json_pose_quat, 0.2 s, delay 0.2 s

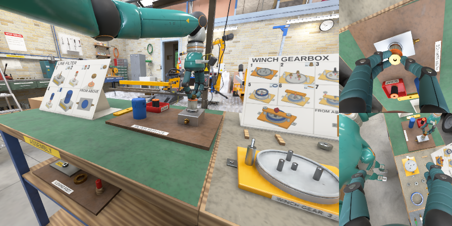R 366 -109 467, -10 62 -78, 99 17 1, 126, tips 0 -75 146, 12 74 147, -12 74 147. L 592 369 122, 0 0 -100, -100 2 0, 17, tips 0 18 145, 12 -16 147, -12 -16 146. Base. Head 46 17. Camera 172 67 204, 66 69 -30, 72 -70 0
{"right": {"position": [0.366, -0.109, 0.467], "rotation": [0.251, -0.609, -0.721, -0.216], "gripper": 0.126, "thumb": [0.000, -0.075, 0.146], "index": [0.012, 0.074, 0.147], "middle": [-0.012, 0.074, 0.147]}, "left": {"position": [0.592, 0.369, 0.122], "rotation": [0.001, -0.698, 0.716, -0.003], "gripper": 0.017, "thumb": [0.000, 0.018, 0.145], "index": [0.012, -0.016, 0.147], "middle": [-0.012, -0.016, 0.146]}, "base": [0.000, 0.000, 0.000], "head": [0.801, 0.304]}

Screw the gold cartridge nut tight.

{"left": {"position": [0.593, 0.369, 0.121], "rotation": [0.000, -0.744, 0.668, -0.003], "gripper": 0.026, "thumb": [0.000, 0.023, 0.145], "index": [0.012, -0.022, 0.147], "middle": [-0.012, -0.021, 0.146]}, "head": [0.799, 0.303]}
